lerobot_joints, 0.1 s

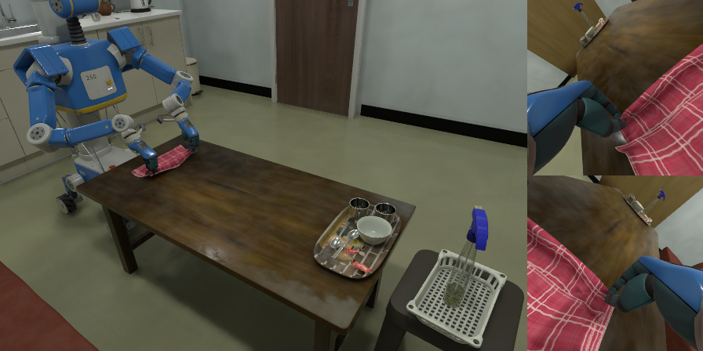R joints 36 39 -36 96 28 -75 45, 631 -185 35, -3 0 -100, 100 -4 -3, 0, tips 16 39 123, 17 54 124, 6 45 63. L joints 53 30 -56 86 31 -73 59, 643 46 35, -3 0 -100, -100 4 3, 0, tips 16 -38 124, 17 -52 125, 6 -45 63. Torso joints 303. Base. Camera 1740 -977 768, -48 70 -52, 84 55 -4
{"right_j1.pos": 35.5, "right_j2.pos": 39.0, "right_j3.pos": -35.6, "right_j4.pos": 95.7, "right_j5.pos": 27.8, "right_j6.pos": -75.3, "right_j7.pos": 45.4, "right_grip.pos": 0, "right_thumb_x.pos": 15.7, "right_thumb_y.pos": 39.5, "right_thumb_z.pos": 123.1, "right_index_x.pos": 16.9, "right_index_y.pos": 54.0, "right_index_z.pos": 124.3, "right_middle_x.pos": 6.5, "right_middle_y.pos": 44.6, "right_middle_z.pos": 62.7, "left_j1.pos": 53.0, "left_j2.pos": 30.4, "left_j3.pos": -56.0, "left_j4.pos": 86.3, "left_j5.pos": 30.6, "left_j6.pos": -73.0, "left_j7.pos": 58.9, "left_grip.pos": 0, "left_thumb_x.pos": 16.0, "left_thumb_y.pos": -37.8, "left_thumb_z.pos": 123.7, "left_index_x.pos": 17.5, "left_index_y.pos": -52.2, "left_index_z.pos": 125.0, "left_middle_x.pos": 6.4, "left_middle_y.pos": -44.7, "left_middle_z.pos": 63.0, "t1.pos": 302.6, "forward.pos": 0.0, "left.pos": 0.0, "turn_left.pos": 0.0}

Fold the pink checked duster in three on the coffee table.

{"right_j1.pos": 35.3, "right_j2.pos": 40.1, "right_j3.pos": -35.8, "right_j4.pos": 98.3, "right_j5.pos": 27.7, "right_j6.pos": -76.3, "right_j7.pos": 46.7, "right_grip.pos": 0, "right_thumb_x.pos": 15.8, "right_thumb_y.pos": 46.4, "right_thumb_z.pos": 121.1, "right_index_x.pos": 17.7, "right_index_y.pos": 48.5, "right_index_z.pos": 122.0, "right_middle_x.pos": 6.5, "right_middle_y.pos": 44.7, "right_middle_z.pos": 62.6, "left_j1.pos": 52.6, "left_j2.pos": 31.4, "left_j3.pos": -55.7, "left_j4.pos": 89.3, "left_j5.pos": 30.1, "left_j6.pos": -74.3, "left_j7.pos": 60.0, "left_grip.pos": 0, "left_thumb_x.pos": 16.0, "left_thumb_y.pos": -46.9, "left_thumb_z.pos": 120.7, "left_index_x.pos": 18.0, "left_index_y.pos": -44.2, "left_index_z.pos": 121.7, "left_middle_x.pos": 6.4, "left_middle_y.pos": -44.7, "left_middle_z.pos": 62.8, "t1.pos": 303.0, "forward.pos": 0.0, "left.pos": 0.1, "turn_left.pos": 0.0}
